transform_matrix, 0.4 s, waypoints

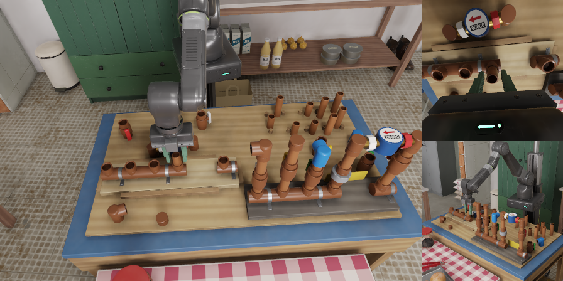R 618 -228 111, 0 0 -100, 20 98 0, 37. Base. Camera 1144 -236 763, -65 14 -75, 25 97 -3
matrix: -0.979 0.204 0.001 0.618 0.204 0.979 0.000 -0.228 -0.001 0.000 -1.000 0.111; gripper: 0.037
base: 0.000 0.000 0.000

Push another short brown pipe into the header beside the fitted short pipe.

matrix: -0.982 0.189 0.003 0.613 0.189 0.982 -0.002 -0.206 -0.003 -0.001 -1.000 0.151
base: 0.000 0.000 -0.001
